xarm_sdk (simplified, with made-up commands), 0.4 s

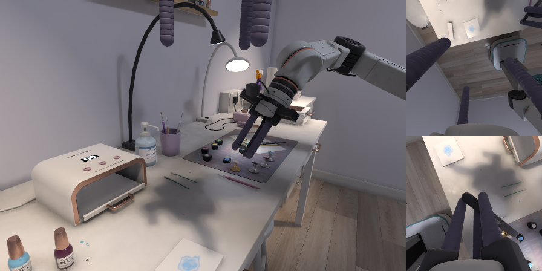R 542 222 142, 27 51 -81, 82 32 48, 29. L 495 444 372, 0 0 -100, 0 -100 0, 116. Camera 349 713 349, 50 -80 -31, -84 -54 3
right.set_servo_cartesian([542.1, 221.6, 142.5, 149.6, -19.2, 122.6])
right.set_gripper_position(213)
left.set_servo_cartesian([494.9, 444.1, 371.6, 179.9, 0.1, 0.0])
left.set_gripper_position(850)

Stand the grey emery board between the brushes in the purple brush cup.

right.set_servo_cartesian([586.5, 200.1, 167.2, 140.3, -28.8, 114.5])
right.set_gripper_position(2)
left.set_servo_cartesian([494.8, 444.1, 371.6, 180.0, 0.0, 0.0])
